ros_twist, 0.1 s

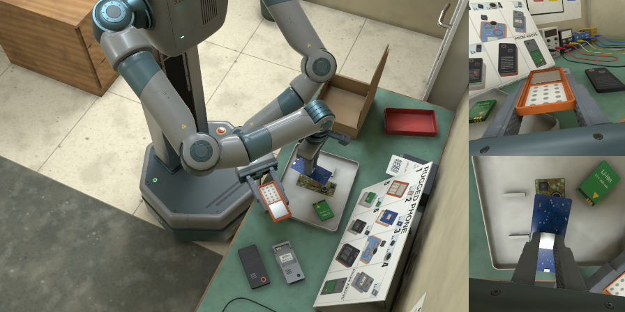R 591 31 78, -1 0 -100, 25 -97 0, 21. L 605 -137 64, 94 -34 -6, -34 -94 0, 57. Camera 1106 -685 1428, -44 35 -83, 67 74 -4

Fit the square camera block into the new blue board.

right_twist: {linear: {x: 0.009, y: -0.211, z: 0.111}, angular: {x: -0.04, y: 0.03, z: -0.66}}
right_gripper: {position: 0.016}
left_twist: {linear: {x: 0.000, y: -0.001, z: 0.000}, angular: {x: 0.00, y: 0.00, z: 0.00}}
left_gripper: {position: 0.047}
